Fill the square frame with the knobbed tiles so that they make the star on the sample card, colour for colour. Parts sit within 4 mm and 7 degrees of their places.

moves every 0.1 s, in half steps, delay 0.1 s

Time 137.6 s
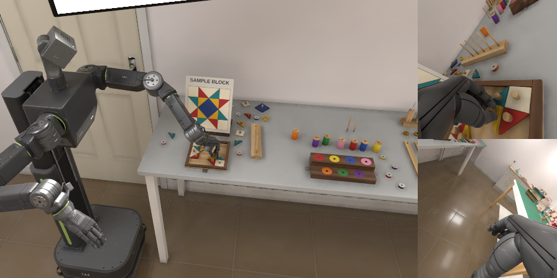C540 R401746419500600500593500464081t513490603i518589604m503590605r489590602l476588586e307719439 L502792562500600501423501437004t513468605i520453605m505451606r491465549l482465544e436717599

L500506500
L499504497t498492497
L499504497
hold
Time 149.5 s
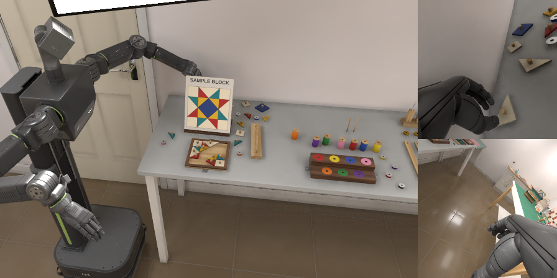C540 R401737419500600500593500464081t513490603i518589604m503590605r489590602l476588586e307711439 L494785684500600499418499442018t513476605i520446605m506446605r491466556l482467550e407709672

hold
hold
hold
hold
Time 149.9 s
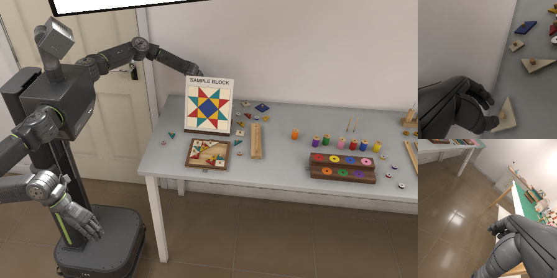C540 R401737419500600500593500464081t513490603i518589604m503590605r489590602l476588586e307711439 L495786684500600500419500441018t513476605i520446605m506446605r491466556l482467550e408709671

hold
hold
L499498497
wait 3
L498510499
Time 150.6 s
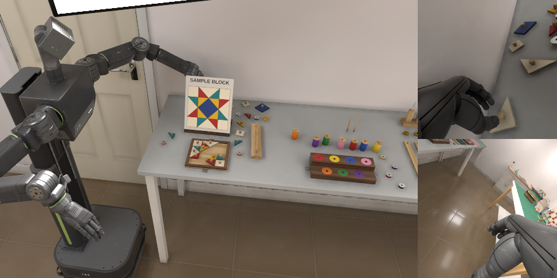C540 R401737419500600500593500464081t513490603i518589604m503590605r489590602l476588586e307711439 L496786684500600500419500441018t513476605i520446605m506446605r491466556l482467550e408709671

L498524499
L499538502
L499544502501500498500
L499540502
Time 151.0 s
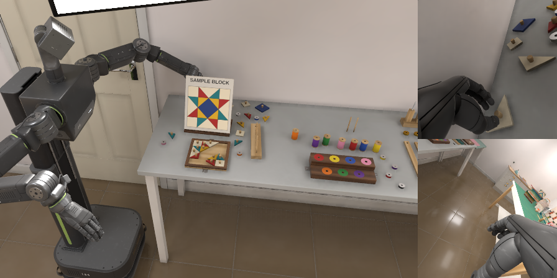C540 R401737419500600500593500464081t513490603i518589604m503590605r489590602l476588586e307711439 L496791684500600500419500441018t513476605i520446605m506446605r491466556l482467550e410712669

L498530499
L498516499
hold
hold
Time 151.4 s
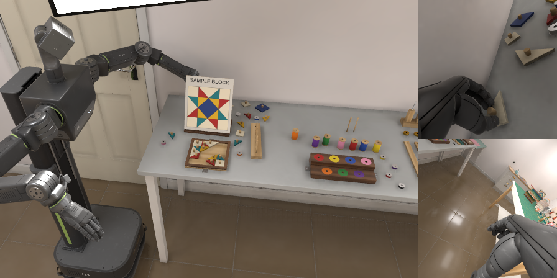C540 R401737419500600500593500464081t513490603i518589604m503590605r489590602l476588586e307711439 L496795684500600500419500441018t513476605i520446605m506446605r491466556l482467550e411714668

hold
Lt500497500i500502500m500503500
Lt500495500i500505500m500505500
Lt500495500m500505500
Lt500495500i500505500m500505500
Lt500495500i500505500m500505500
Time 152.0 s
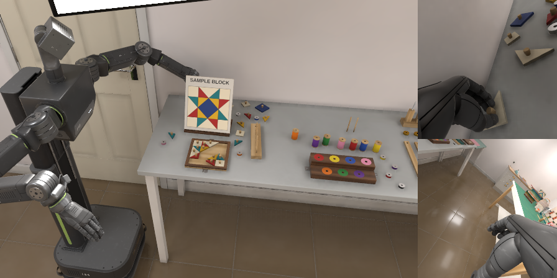C540 R401737419500600500593500464081t513490603i518589604m503590605r489590602l476588586e307711439 L496795684500600500419500441009t513472605i520450605m506450605r491466556l482467550e411714668

Lt500500499i500505500m500501500
L497500501t500500499
Lt500493498i499502499m499504498r500500499l501500499
Lt501491498r500500497l501500498
